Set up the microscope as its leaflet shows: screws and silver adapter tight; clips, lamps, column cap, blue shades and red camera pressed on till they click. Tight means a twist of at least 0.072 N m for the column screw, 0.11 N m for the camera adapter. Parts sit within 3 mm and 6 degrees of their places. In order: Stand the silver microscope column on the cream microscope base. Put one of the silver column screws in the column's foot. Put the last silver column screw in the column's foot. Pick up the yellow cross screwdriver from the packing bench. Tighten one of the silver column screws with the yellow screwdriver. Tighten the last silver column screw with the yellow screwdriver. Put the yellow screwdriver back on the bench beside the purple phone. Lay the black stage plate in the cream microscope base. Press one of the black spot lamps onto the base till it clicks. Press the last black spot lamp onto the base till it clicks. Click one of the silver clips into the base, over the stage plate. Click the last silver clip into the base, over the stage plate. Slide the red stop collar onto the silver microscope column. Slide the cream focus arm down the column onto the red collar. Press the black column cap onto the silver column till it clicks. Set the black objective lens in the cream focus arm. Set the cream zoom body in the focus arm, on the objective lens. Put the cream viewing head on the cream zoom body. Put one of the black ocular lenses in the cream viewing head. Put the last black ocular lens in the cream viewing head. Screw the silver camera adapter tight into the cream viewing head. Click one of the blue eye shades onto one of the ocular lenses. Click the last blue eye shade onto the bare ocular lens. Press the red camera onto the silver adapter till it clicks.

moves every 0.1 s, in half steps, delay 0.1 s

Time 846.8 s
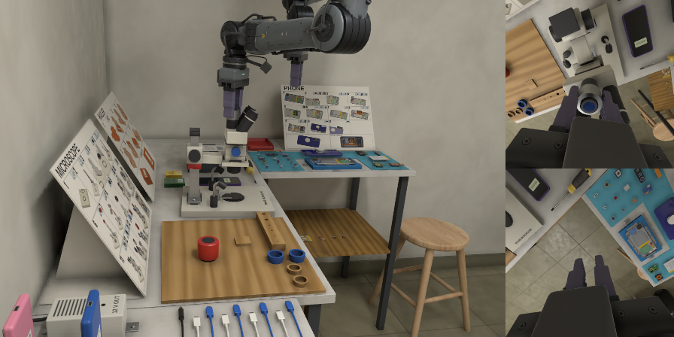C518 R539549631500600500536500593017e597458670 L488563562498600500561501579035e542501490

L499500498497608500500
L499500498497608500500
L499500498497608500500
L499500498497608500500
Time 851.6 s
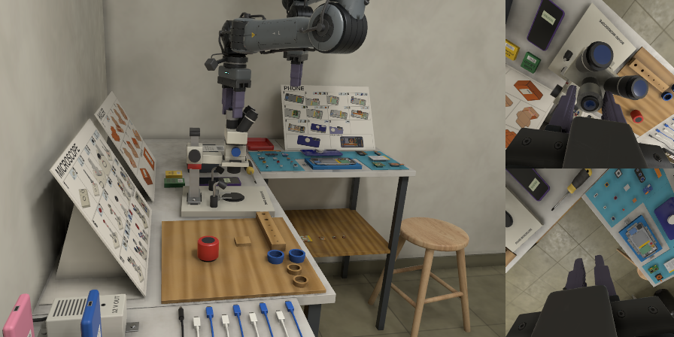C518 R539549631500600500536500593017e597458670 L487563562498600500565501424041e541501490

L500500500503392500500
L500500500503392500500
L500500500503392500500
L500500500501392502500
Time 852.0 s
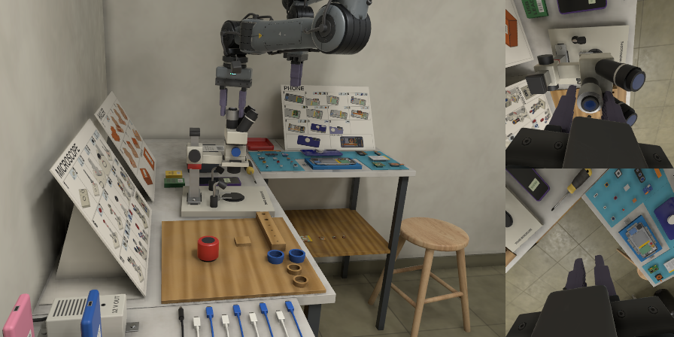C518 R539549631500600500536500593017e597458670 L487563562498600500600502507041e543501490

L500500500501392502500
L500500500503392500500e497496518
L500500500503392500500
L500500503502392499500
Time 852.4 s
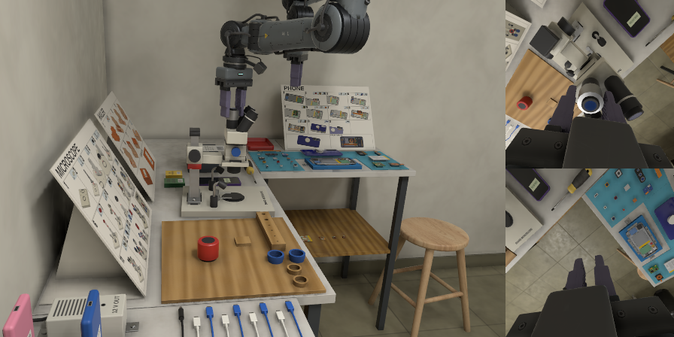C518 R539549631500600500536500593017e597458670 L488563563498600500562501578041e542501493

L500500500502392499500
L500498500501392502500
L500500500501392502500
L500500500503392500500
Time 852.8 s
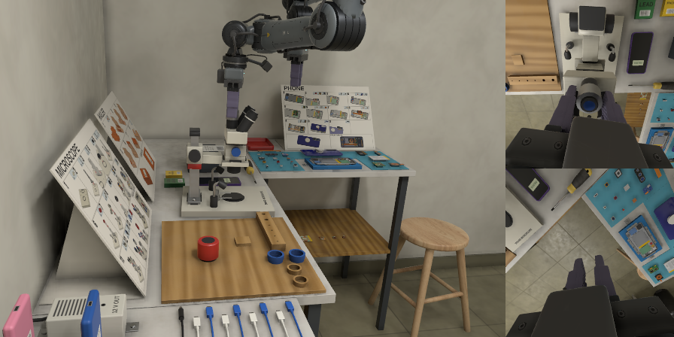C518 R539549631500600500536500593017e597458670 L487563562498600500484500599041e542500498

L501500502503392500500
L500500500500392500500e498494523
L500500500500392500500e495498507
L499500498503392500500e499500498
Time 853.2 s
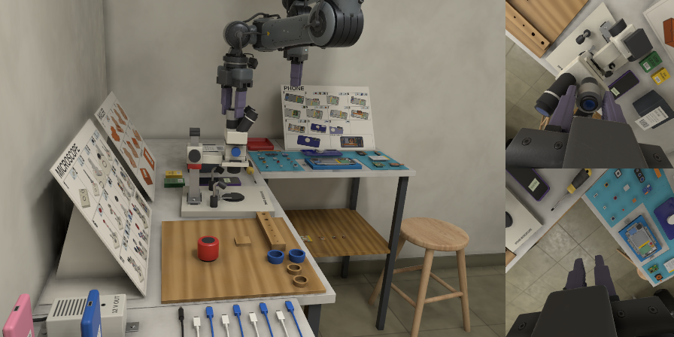C518 R539549631500600500536500593017e597458670 L487563562498600499417498555041e542498503

L500500500503392500500e500500497
L500500500503408500500e499500498
L500500500500452500500
L501500502500486500500
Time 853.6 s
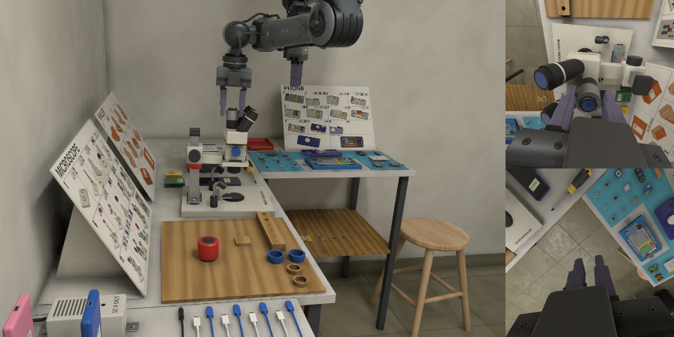C518 R539549631500600500536500593017e597458670 L488563562498600500400498496041e541499503

hold
L500500500500500500460
hold
hold
hold
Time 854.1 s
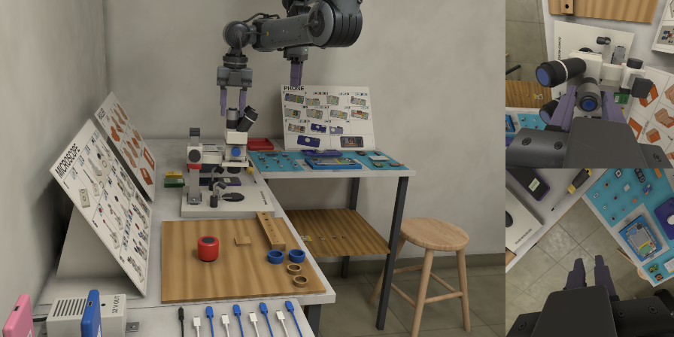C518 R539549631500600500536500593017e597458670 L487563562498600500400498495041e541498503

hold
hold
L500500500500518500500
L500500500499560498500
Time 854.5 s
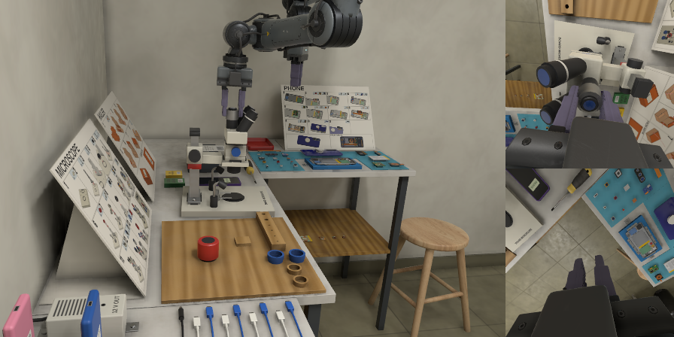C518 R539549631500600500536500593017e597458670 L487563563498600500400498496034e541499503

L500500500499596498500
L499500498497610500500
L500500500497610500500
L499500498497610500500
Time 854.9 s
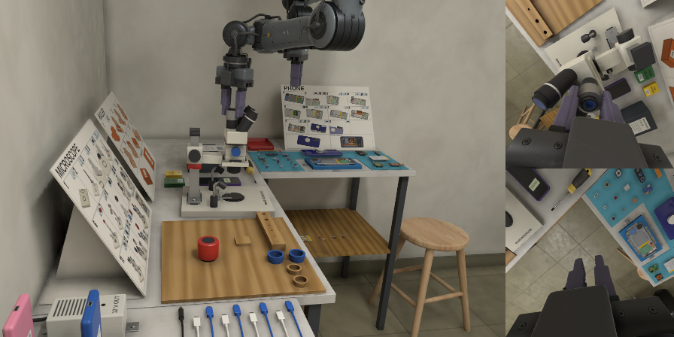C518 R539549631500600500536500593017e597458670 L488563563498600500429498570034e541500496

L499500498497610500500
L499500498497610500500
L499500498497608500500
L499500498497608500500
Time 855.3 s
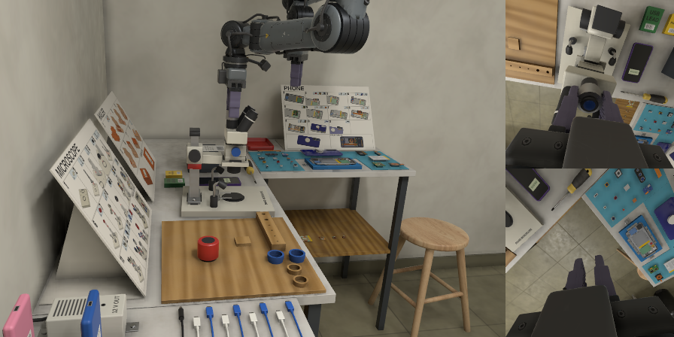C518 R539549631500600500536500593017e597458670 L488563563498600500504500600034e543501492

L497500500496610501500
L497500500496610501500
L497500500497610500500
L499500498497610500500
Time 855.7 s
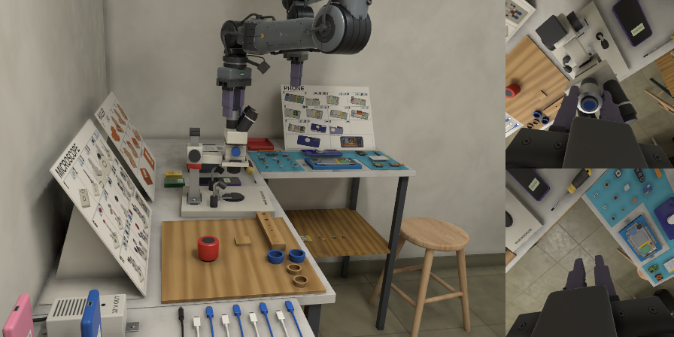C518 R539549631500600500536500593017e597458670 L488563563498600500577501563034e543501490

L497500500497610503500
L497500500497608503500
L497500500497608500500
L497500500497608500500
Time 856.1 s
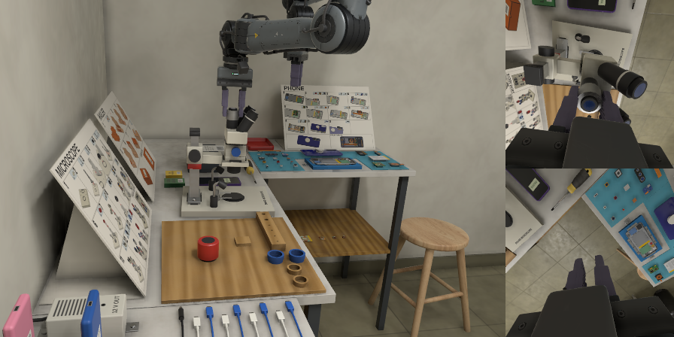C518 R539549631500600500536500593017e597458670 L488563562499600500599501485034e541501490

L497500500497608503500
L497500500498610501500
L497500500498610501500
L498500501498608501500
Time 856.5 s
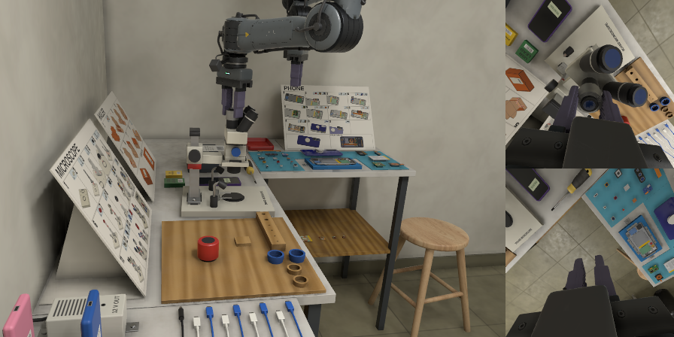C518 R539549631500600500536500593017e597458670 L488563562498600500555501416034e538500492

L498500501498608501500
L498500501498608501500
L498500501498592501500
L498500501500550500500
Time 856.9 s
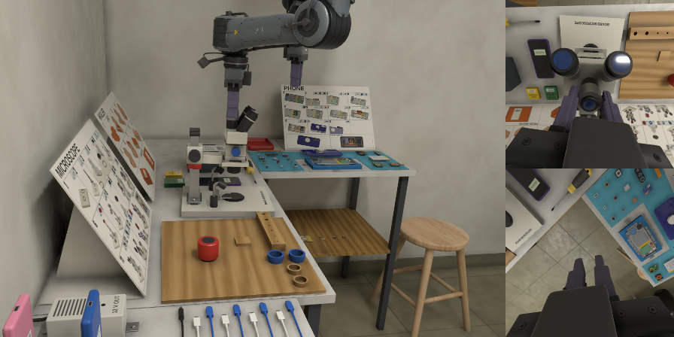C518 R539549631500600500536500593017e597458670 L488563562498600499480499402034e531499494

hold
hold
hold
hold
L498500501500520500500
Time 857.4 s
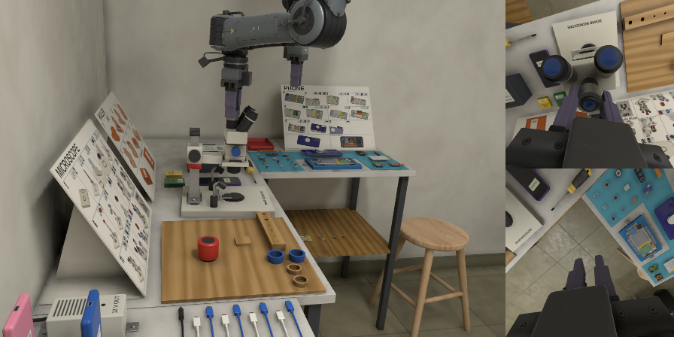C518 R539549631500600500536500593017e597458670 L488563562498600499474499404034e531499494

L498500501500542500500
L498500501500550500500e495498497
L500500500500550500500
L500500500500550500500e496498495
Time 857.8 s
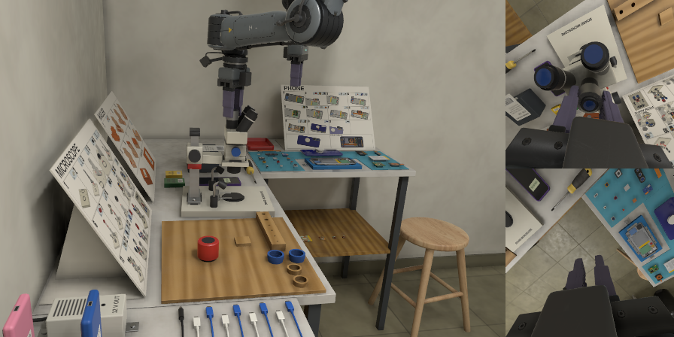C518 R539549631500600500536500593017e597458670 L488563562498600499443498418034e529498494

L497500500500550500500e500500500
L498500501500550500500e502502499
L497500500500548500500e502500499
L498500501500538500500
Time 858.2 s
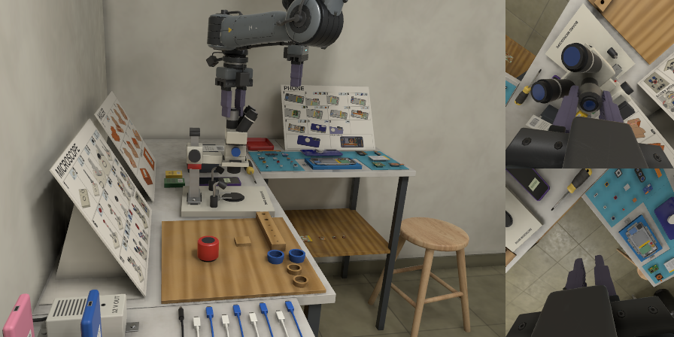C518 R539549631500600500536500593017e597458670 L488563562498600500417498445034e529498494

L500500500500500500500
hold
hold
hold
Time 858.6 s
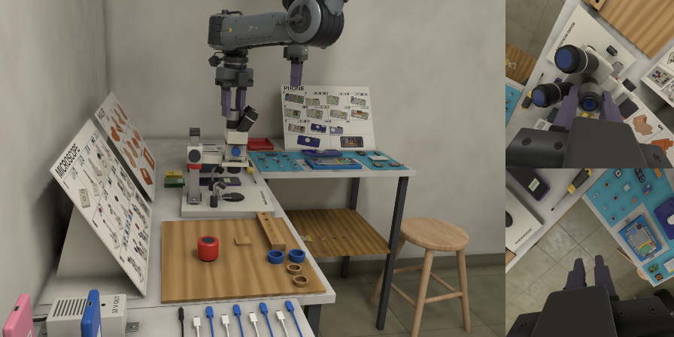C518 R539549631500600500536500593017e597458670 L488563562498600500417498445034e529498494

hold
L499500498500504500504
L499500498499526498500e501500502
L498500501499546498500e504500505
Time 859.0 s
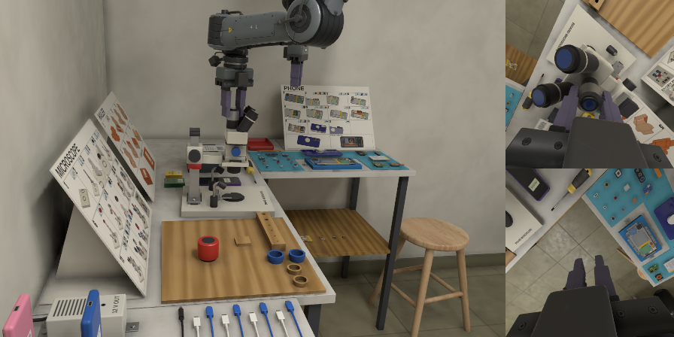C518 R539549631500600500536500593017e597458670 L488563562498600500412499452035e529498494

L500500500498534501500
L500500500498516501504
L499500498500498500500
L499500498500488500500
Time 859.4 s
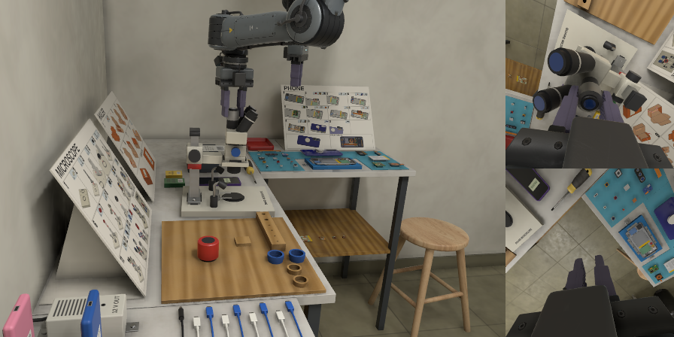C518 R539549631500600500536500593017e597458670 L488563563498600500407498463035e530498494

hold
hold
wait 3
L500500497
hold
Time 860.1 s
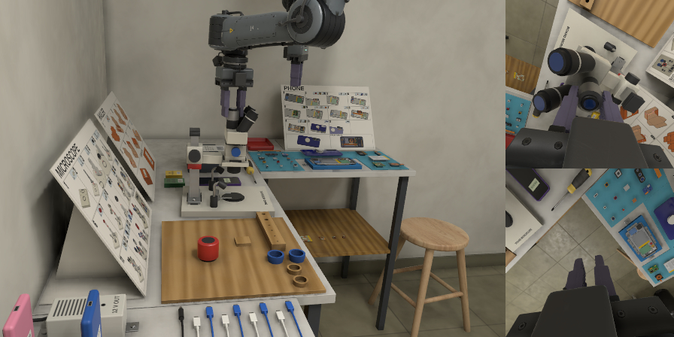C518 R539549631500600500536500593017e597458670 L488563562498600500408498460035e530498494

hold
hold
L500502497500500500510
L500502497500500500508
hold
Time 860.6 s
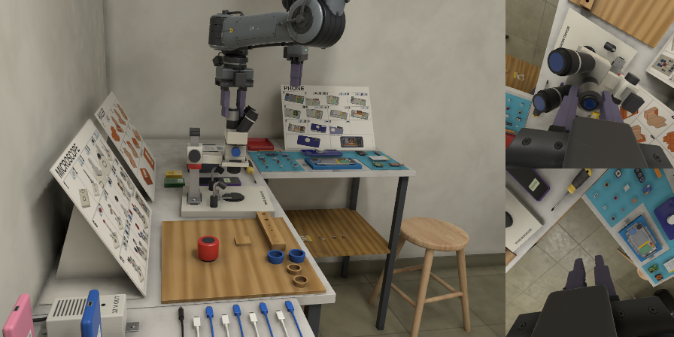C518 R539549631500600500536500593017e597458670 L488563562498600500408498460035e530498494

hold
hold
hold
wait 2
L501474504
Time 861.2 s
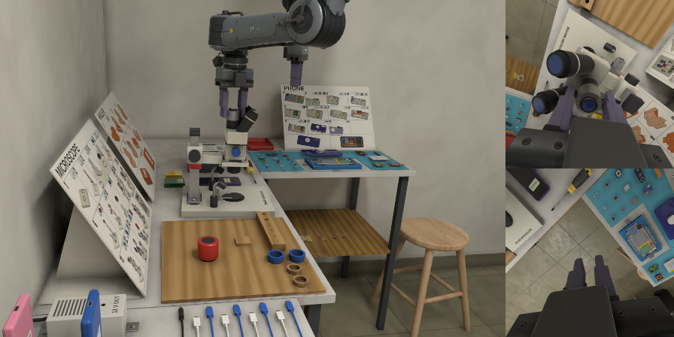C518 R539549631500600500536500593017e597458670 L488563562498600500408498460043e530498494

L501454504e555506535
L503468503e548506521
Le523504499
L499498498498500501505
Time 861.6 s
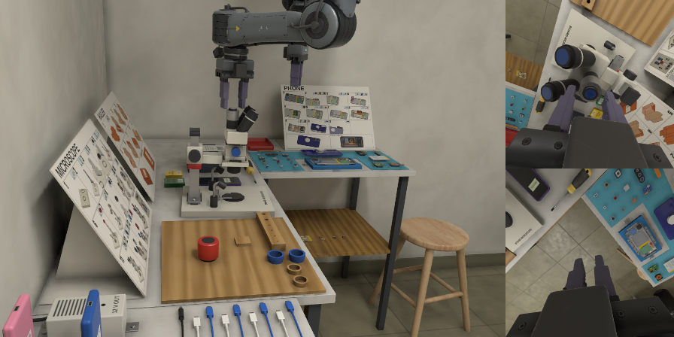C518 R539549631500600500536500593017e597458670 L488557563498600500409499460043e538499498

L506486501
L513470503500498500500
L533474506500482500500e545502505
L558490505500462500500
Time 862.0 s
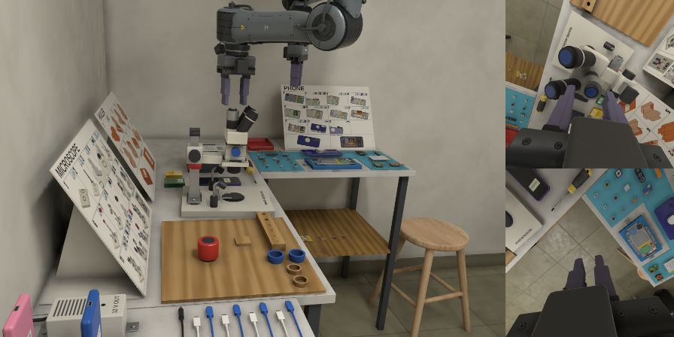C518 R539549631500600500536500593017e597458670 L489554563498600500409498459048e542499500

L582500503500438500500
L596504504501416502500
L599514492503404500500
L595524474503402500500
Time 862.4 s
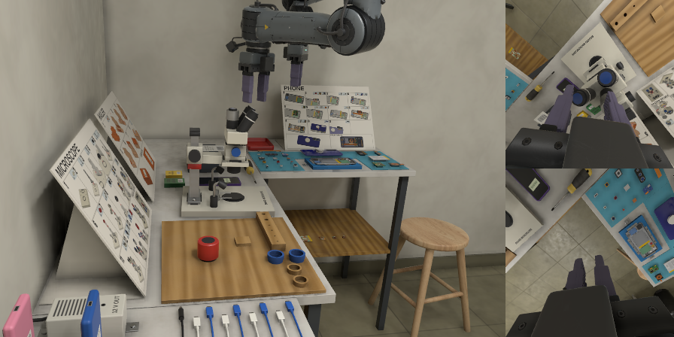C518 R539549631500600500536500593017e597458670 L508553564497600500443498418048e554502489

L579538454502404499500
L559548439502406499500
L533536452502436499500
L512512480502474499500
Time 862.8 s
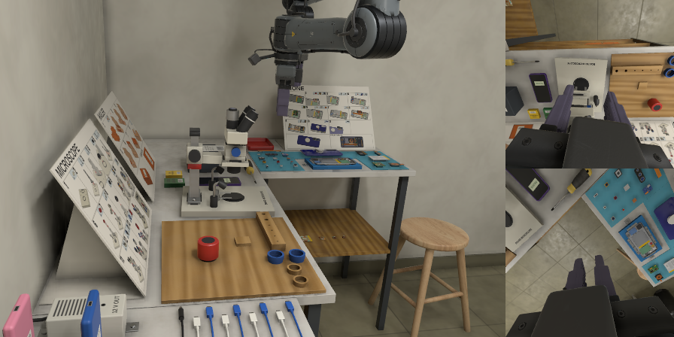C518 R539549631500600500536500593017e597458670 L524561553498600499509499400048e556501470

hold
L498500501
hold
hold
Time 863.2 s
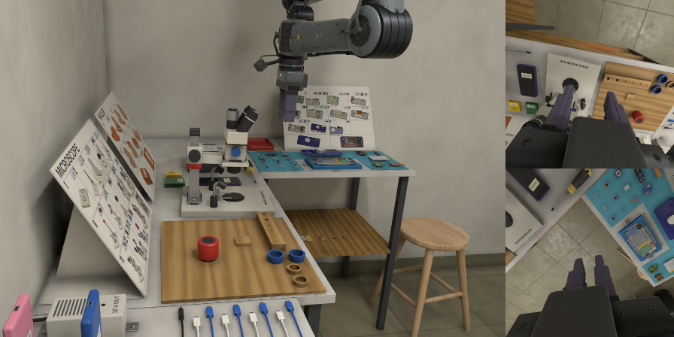C518 R539549631500600500536500593017e597458670 L525562553499600500515500401048e556501470

hold
hold
L499506498500494500500
L498512494500486500500
L497520487500476497500
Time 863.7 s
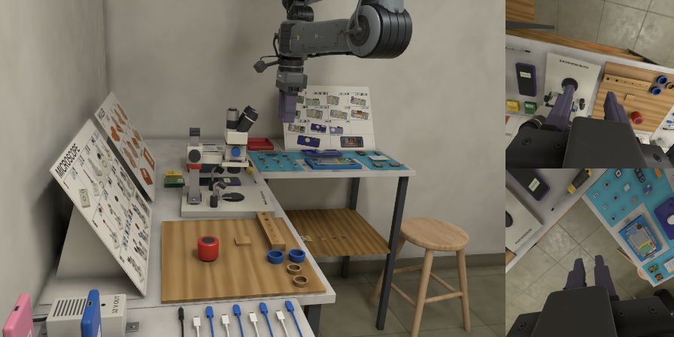C518 R539549631500600500536500593017e597458670 L524563552499600500520500402048e556501469

L497526484500468497500
L496532480500460497500
L494538474499454496500
L493544467499446496500e504498486
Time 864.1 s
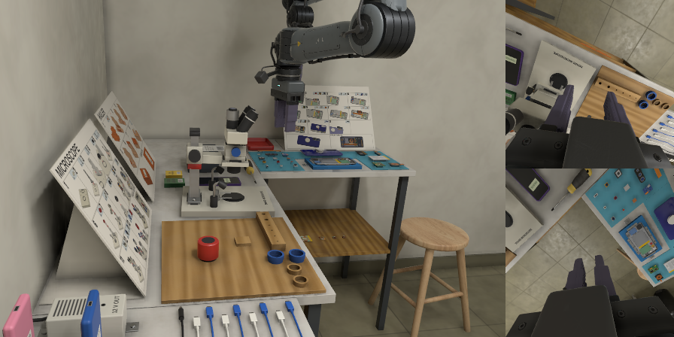C518 R539549631500600500536500593017e597458670 L523570547502600500548499412048e557501467

L494548464499438496500e499496483
L490552456499432496500e502496480
L492556452499428496500e506496479
L493558447496424495500e507494477
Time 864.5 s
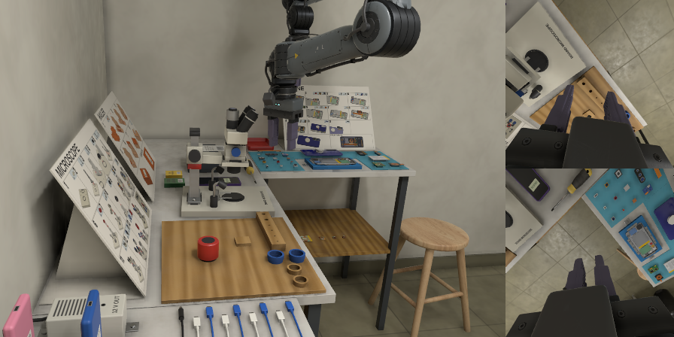C518 R539549631500600500536500593017e597458670 L522580540505600501580496441048e557500464

L490556441496418495500e507494477
L489558436496416498500e507494474
L490558431496414498500e507492474
L490556428494412499500e505492475
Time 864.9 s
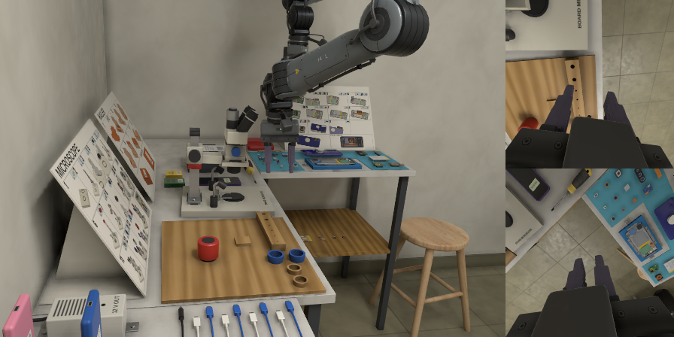C518 R539549631500600500536500593017e597458670 L520595524507600502599493508048e559499457

L491552425494414499500e505492475
L492550421494416499500e505492475
L491546419496418501500e505490475
L490542421494420502500e504490476
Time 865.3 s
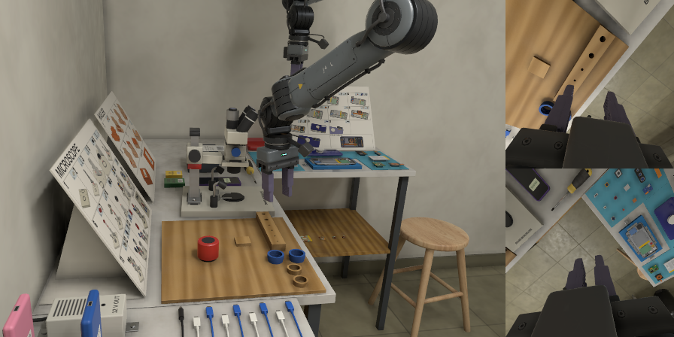C518 R539549631500600500536500593017e597458670 L518606507506600502574494566048e561497452

L491536422494424502500e504492479
L493532428497428503500e506492479
L494528430497434503500e505492481
L494524433495440504500e503492482
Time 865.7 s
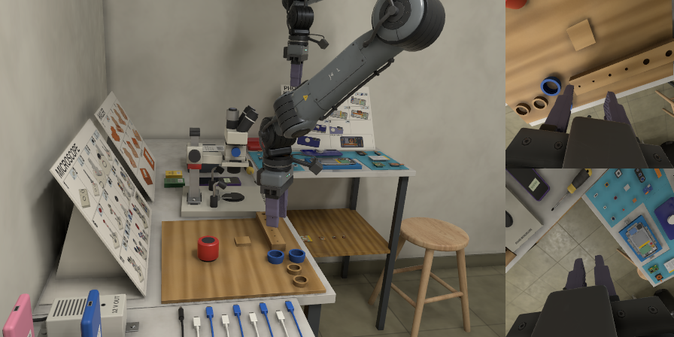C518 R539549631500600500536500593017e597458670 L517613491504600502528497596048e562495448

L496520441497448505500e503492485
L498516450498456504500e504492486
L499512457500464503500e501494489
L496508467500472503500e501496492
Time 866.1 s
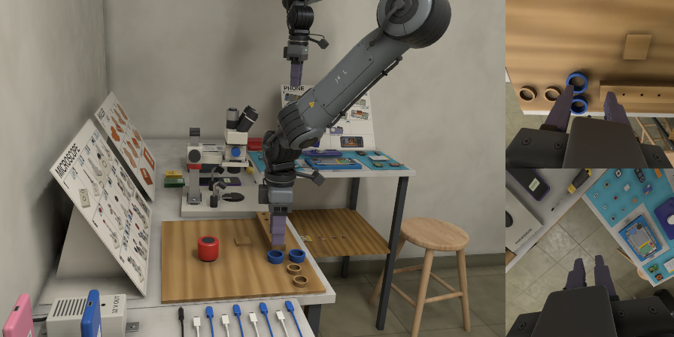C518 R539549631500600500536500593017e597458670 L516617480501600501494499600048e562493445

L498506476498480501500e501498494
L500504487498488501500
hold
L500500500
